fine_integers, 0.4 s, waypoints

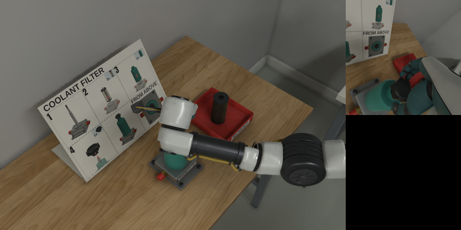R 657 -274 1074, 1 0 -100, 10 -99 0, 56, tips 14 11 124, 24 81 125, 6 82 125, -10 41 62, -21 39 56. Base. Camera 493 368 1945, 16 -61 -78, -96 -26 0
65650,-27428,107355,31355,1575,177,5557,1396,1078,12405,2396,8120,12539,632,8151,12541,-997,4113,6158,-2139,3893,5588,0,0,0

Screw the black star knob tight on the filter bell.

64823,-27444,110478,31476,1871,1239,7984,1506,-61,12407,2397,9439,12540,635,9462,12540,-992,4020,6567,-2139,3993,5888,1,-2,1
